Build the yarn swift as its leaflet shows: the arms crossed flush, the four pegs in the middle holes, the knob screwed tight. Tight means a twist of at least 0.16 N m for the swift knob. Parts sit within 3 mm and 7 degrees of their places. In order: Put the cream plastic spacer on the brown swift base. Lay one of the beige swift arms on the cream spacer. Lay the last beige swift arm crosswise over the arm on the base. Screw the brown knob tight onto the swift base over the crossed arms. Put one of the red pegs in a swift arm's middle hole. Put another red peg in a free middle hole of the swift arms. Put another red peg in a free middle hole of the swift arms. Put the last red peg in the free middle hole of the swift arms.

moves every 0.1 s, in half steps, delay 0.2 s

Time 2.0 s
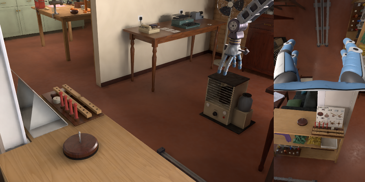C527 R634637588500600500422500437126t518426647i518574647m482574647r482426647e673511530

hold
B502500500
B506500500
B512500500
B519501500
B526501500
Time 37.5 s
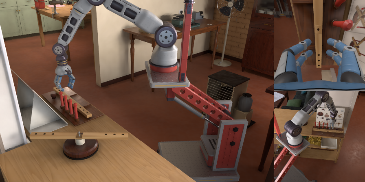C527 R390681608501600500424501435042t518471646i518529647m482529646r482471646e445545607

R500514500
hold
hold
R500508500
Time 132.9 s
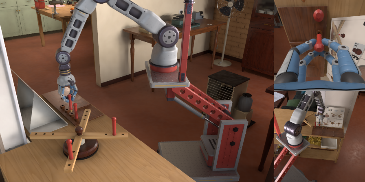C527 R404674565500600500424500435011t519486646i518514647m482504646r482493646e455533580

R499468456500522500500r500517492
R496474439500530500500m500483491r500517491
R497480431500532500500t500512495i500481492
R497480429500534500500t500513494i500481491m500482490r500518491
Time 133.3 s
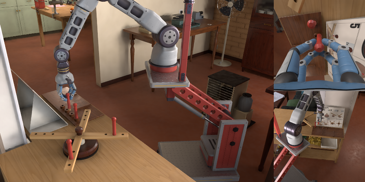C527 R404668556500600500415500448011t519487646i518514647m482504646r482493646e458530575

R495480429500536500500i500480491
R495482429500534500500r500519490
R496482427500534500500t500514494i500479490m500480489r500520490
R496482427498534500500t500515493i500478489m500479488r500521489
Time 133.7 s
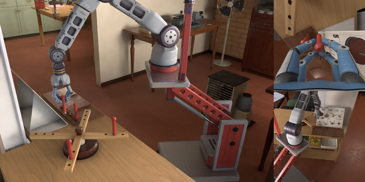C527 R403663541500600500404500471011t519487646i518514646m482504646r482493646e461531567

R494482427498534500500
R490482426500534500500
R488484424500534500500
R486486424500534500500
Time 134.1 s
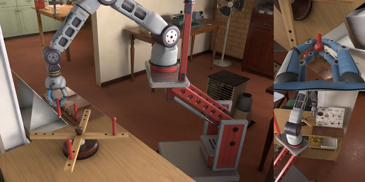C527 R402659525500600500400500497010t519487646i518513646m482504646r482493646e463534560

R482488424498534500500
R478492421498534500500
R476496423500534502500
R478502427500532502500
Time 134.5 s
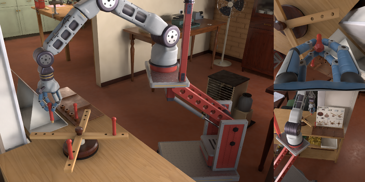C527 R398657508501600500403501522010t519487646i518513646m482504646r482493646e462541552

R484514446500522500500
R489526469500512500500
R496520485498506500500
R498508496
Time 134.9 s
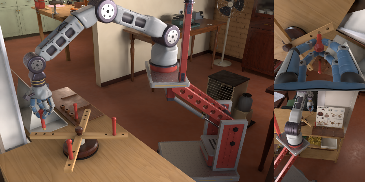C527 R394659496500600500408500539010t519487646i518513646m482504646r482493646e461552545

hold
hold
R502504504
R501508506
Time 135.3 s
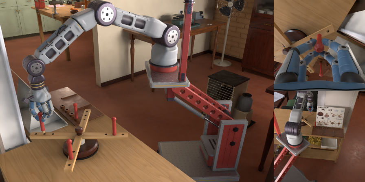C527 R394660496500600500408501540010t519487646i518513646m482504646r482493646e461553545

R502516504
R500520500
R500524500
R500524500
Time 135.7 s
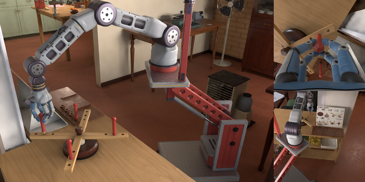C527 R394663496500600499408501540010t519487646i518513646m482504646r482493646e460554545

R500516500
hold
hold
hold
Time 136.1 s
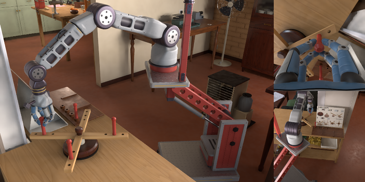C527 R394667496500600499408501540010t519487646i518513646m482504646r482493646e459556545

R500500500502500500500t500512495i500483493m500484492r500516492
Rt500504499i500494498m500494498r500506498
Rt500499500i500501500m500501500r500499500
hold
Rt500499499
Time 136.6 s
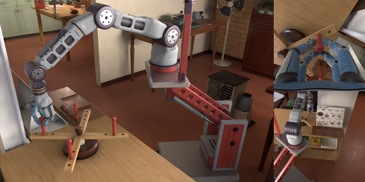C527 R394667496500600500408500540014t519485646i518515647m482505646r482491646e459556545

Ri500500499m500501499r500500499
Rt500497500i500503500m500502500r500498500
Rt500493500i500507500m500508500r500492500
Rt500489500i500510500m500516500r500486500
Rm500517501r500486501
Rt500496501
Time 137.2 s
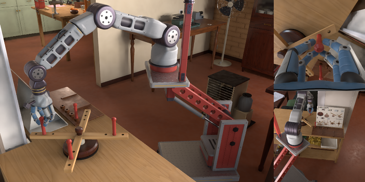C527 R394667496500600500408500540023t519480646i518519647m482510646r482487646e459556545

R500484500i500501500
R502458502t500501500r500498500
R505436513500492500500t500501500
R509426527500482500500
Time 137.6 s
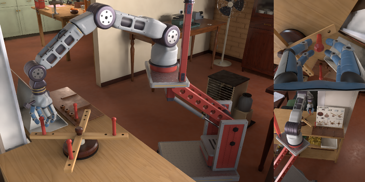C527 R394664497500600500408500540035t519474647i518525646m482524647r482476647e460553545

R514442542500474500500
R517474552500466500500
R518500558500464500500
R520508558500464500500
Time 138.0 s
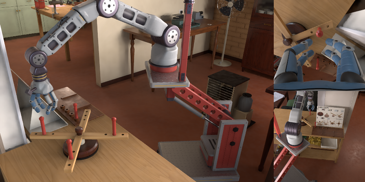C527 R397651503500600500403500526034t519475647i518525646m482524647r482475647e464540551

R520512558500462498500
R520512558500462498500
R520512558500464500500
R522514559500464500500
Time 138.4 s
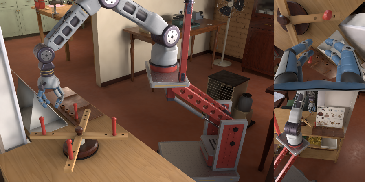C527 R401653516500600500400500498034t519475647i518525646m482524647r482475647e465533557

R520516560502464500500
R520514558502462500500
R520514558500462500500
R520516558500464500500
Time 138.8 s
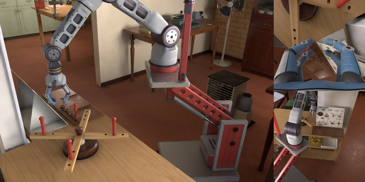C527 R405657529500600500405500470034t519475647i518525646m482524647r482475647e465528563

R520516558500464498500
R520514558500464498500
R520516558500464500500
R520522556500464500500
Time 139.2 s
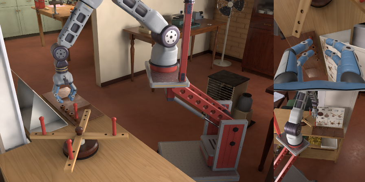C527 R410660542500600500417500445034t519475647i518525646m482524647r482475647e465525569

R515530546502472500500
R511536529502482500500
R506530515500490500500
hold
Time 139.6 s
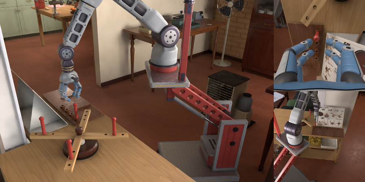C527 R413665552500600500431500427034t519475647i518525646m482524647r482475647e463526573

hold
hold
hold
R498508498
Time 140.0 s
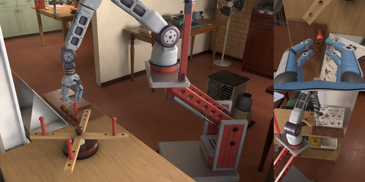C527 R414668554500600500434500425034t519475647i518525646m482524647r482475647e462527573

R498520498
R500532498
R500538500
R498542500
R500542500
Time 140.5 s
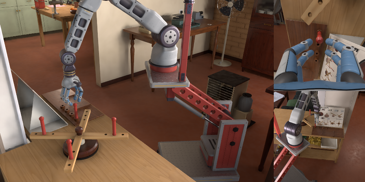C527 R414673553500600500434500425034t519475647i518525646m482524647r482475647e459531572

R502532500
R502518500
R500508500
hold
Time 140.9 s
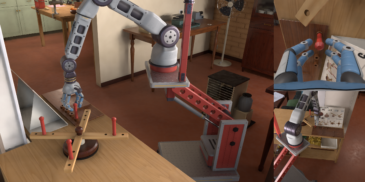C527 R414681553500600500433500425034t519475647i518525646m482524647r482475647e456536571

hold
hold
Rt500504500i500497500m500496500r500504500
Rt500505500i500496500m500495500r500505500
Rt500505500i500496500m500495500r500505500
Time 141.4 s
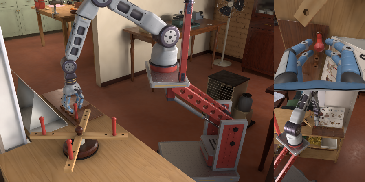C527 R414681553500600500433500425033t519475647i518524646m482524647r482476647e456536571

Rt500505500i500496500m500494500r500505500
Rt500505500i500496500m500495500r500505500
Rt500505500i500496500m500495500r500505500
Rt500505500i500496500m500494500r500505500
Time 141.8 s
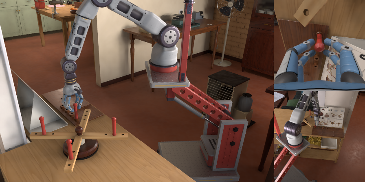C527 R414681553500600500433500425021t519482647i518520646m482517647r482482647e456536571

Rt500505500i500496500m500494500r500505500
Rt500505500i500496500m500494500r500505500
Rt500500499i500501500m500494500r500505500
Rt500499500m500494500r500505500
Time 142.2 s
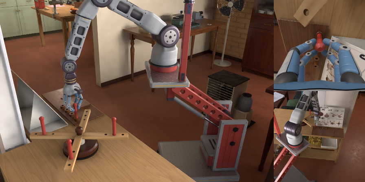C527 R414681553500600500433500425014t519487647i518517647m482511647r482487647e456536571

Rm500494500r500505500
Rr500506500
Rt500505498i500494498m500494497r500506497
Rt500511496i500485495m500486493r500514493
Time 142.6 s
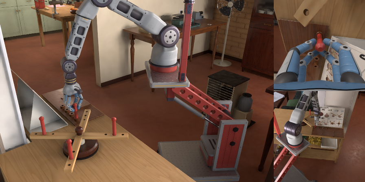C527 R414681553500600500433500425016t519486647i518518647m482506648r482492647e456536571

Rt500516493i500478491m500479488r500520488
Ri500478491m500478488r500521489
Rm500479488
hold
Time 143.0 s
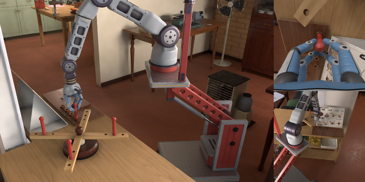C527 R414681553500600500433500425011t519488646i518515646m482504646r482494646e456536571

Rt500515493
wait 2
R500484500
R500470500
R500464500
R500468500
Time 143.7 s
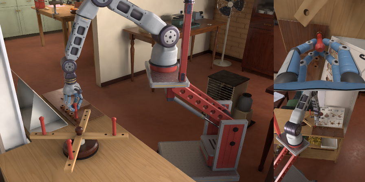C527 R414679553500600500433500425011t519488646i518515646m482504646r482494646e457534571

R500480500
hold
hold
hold
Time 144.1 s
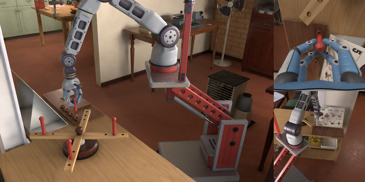C527 R414674553500600500433500425011t519488646i518515646m482504646r482494646e459531572

R507478493
R516454484
R532436467
R547436453
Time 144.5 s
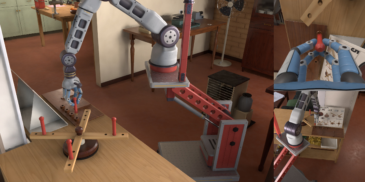C527 R415669552500600500434500425011t519488646i518515646m482504646r482494646e462527572

R560444444
R562464446
R546494461
R527518477
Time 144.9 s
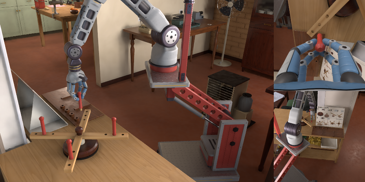C527 R427657541499600500433500425011t519488646i518515646m482504646r482494646e474517567

R511520489
hold
hold
hold
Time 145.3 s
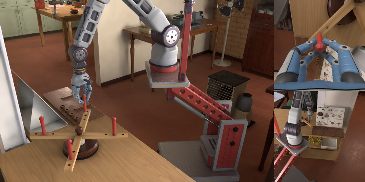C527 R431660537500600500434500425011t519488646i518515646m482504646r482494646e475518564

R498506500
R498514498
R498518498
R500520498
R500524500
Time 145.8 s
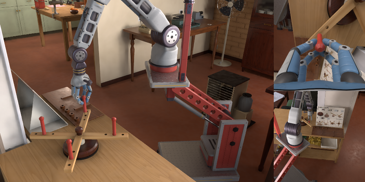C527 R430662537500600500433500425011t519488646i518515646m482504646r482494646e473520563

R500526500
R500516500
hold
hold
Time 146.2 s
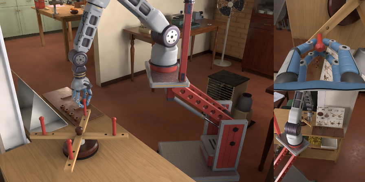C527 R430667537500600500433500425011t519488646i518515646m482504646r482494646e471523562

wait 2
Rt500510496i500486495m500486493r500513494
Rt500502499i500496499m500497499r500503499
Rt500499500i500501500m500501500r500499500
hold
Rt500499500i500501500m500501500
Rr500499500
Rt500497500i500503500m500503500r500497500
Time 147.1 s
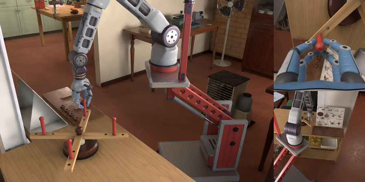C527 R430667537500600500433500425015t519486647i518517646m482506647r482492647e471523562

Rt500492500i500508500m500509500r500490500
Rt500489500i500511500m500516500r500486500
Rt500491500i500510500m500516500r500486500
Rt500496500i500506500
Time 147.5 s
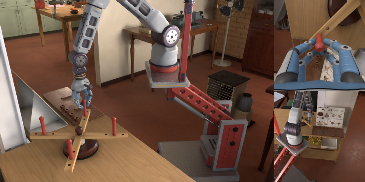C527 R430667537500600500434500425024t519481647i518521646m482511647r482487646e471523562

R500484500i500501500
R500456502i500499500
R501428506i500498500
R501408514i500497500
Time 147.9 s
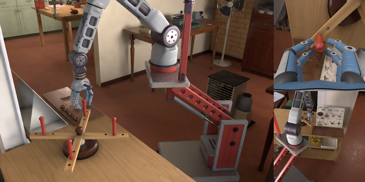C527 R430665537500600500434500425038t519475647i518529647m482524647r482475646e473520563

R501404532
R500412556
R500424572
R502430579
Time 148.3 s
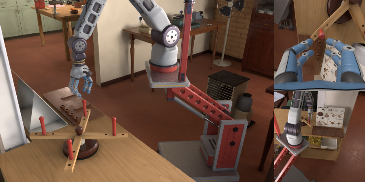C527 R431645542499600500434499425035t519475647i518526646m482525647r482475646e483508573

R503456567
R501490546
R499508524
R499504510
